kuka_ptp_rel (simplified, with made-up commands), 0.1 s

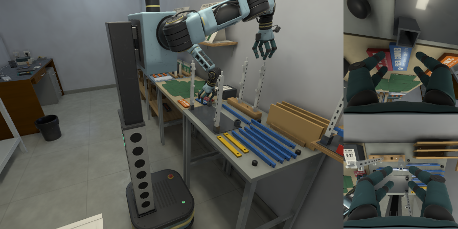R joints 111 14 -113 59 -70 78 -49, 621 -99 1158, 18 0 -98, 0 -100 0, 32, tips 18 -24 131, 19 24 131, -19 24 131, -19 -24 131. L joints 77 19 -125 73 -101 71 -108, 464 208 822, -5 39 -92, -99 -15 -1, 61, tips 19 38 131, 19 -39 131, -19 -38 131, -19 38 131. Torso joints 811. Base. Camera -193 -855 1350, 31 83 -47, 93 -36 -3

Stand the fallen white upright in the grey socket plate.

R: GRIP(31.9)
L: PTP_REL {A1 -0.66, A2 -0.39, A3 -0.08, A4 -0.88, A5 -0.13, A6 -0.39, A7 -0.12}
L: GRIP(61.3)
